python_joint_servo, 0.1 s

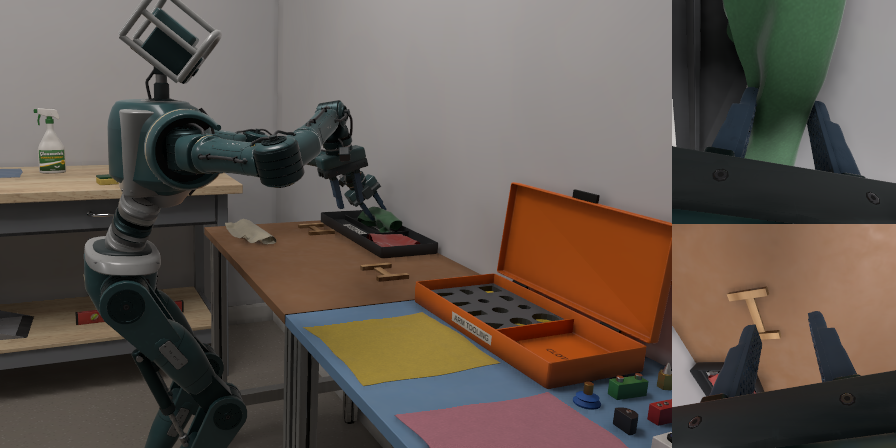R joints 93 71 -76 121 88 -94 -39, 420 -298 222, 26 0 -97, -97 1 -26, 41. L joints 81 15 -96 26 84 -42 -74, 768 250 60, 60 0 -80, 80 0 60, 42. Torso joints 363. Base. Camera -225 -1730 526, 38 90 -23, 92 -39 3
right.servo_j([1.626, 1.235, -1.335, 2.119, 1.534, -1.638, -0.688])
right.gripper.move(0.041)
left.servo_j([1.408, 0.255, -1.675, 0.447, 1.465, -0.736, -1.291])
left.gripper.move(0.042)
torso.move(0.363)
base.move(0.000, 0.000, 0.000)

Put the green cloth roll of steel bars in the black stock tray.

right.servo_j([1.626, 1.238, -1.334, 2.122, 1.535, -1.637, -0.688])
left.servo_j([1.402, 0.255, -1.675, 0.450, 1.459, -0.730, -1.284])
left.gripper.move(0.032)
